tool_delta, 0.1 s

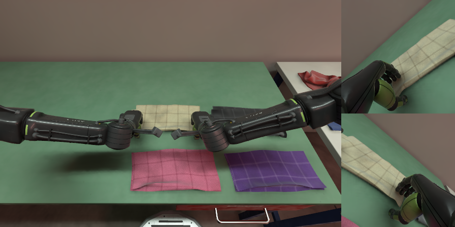R 98 560 359, -2 99 16, -2 -16 99, 46, tips 15 16 124, 21 78 125, 4 76 125, -12 76 122, -28 79 110. L -129 560 364, -2 99 16, 1 16 -99, 46, tips 15 -16 124, 21 -77 125, 4 -77 125, -13 -77 122, -28 -78 109. Base. Head 0 52. Camera 1403, 0 79 62, 100 0 0

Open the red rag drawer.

R500490499512500500501t500499500i500499500m500502500r500502500l500500500 L500511499488500500501t500501500i500500501m500500500r500499500l500499500 B500500500 E500500
